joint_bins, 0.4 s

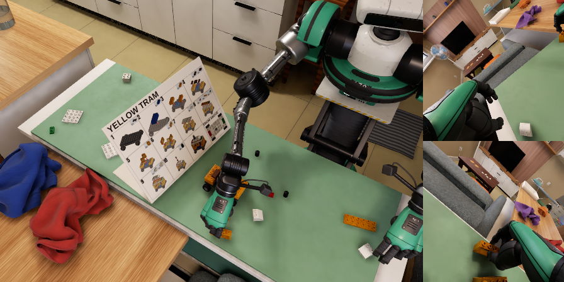R joints 73 20 -51 56 40 -63 21, 727 -162 52, 0 -1 -100, 100 10 0, 1, tips 14 37 124, 18 61 125, 6 44 68, -10 40 60, -21 39 54. L joints 98 61 -85 105 66 -66 45, 582 235 163, 0 -1 -100, -100 6 0, 39, tips 15 -20 125, 24 -74 126, 6 -74 126, -10 -40 66, -21 -39 59. Torso joints 216. Base. Camera 1104 48 1017, -52 -34 -78, -54 84 0

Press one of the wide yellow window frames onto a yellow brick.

131 129 129 131 129 123 128 0 129 128 128 128 128 128 128 128 126 128 129 127 128 129 126 128 128 128 128 128 128 128 104 128 128 128 128 128 128 128 128 128 128 128 128 128 128 128 128 128 128 128
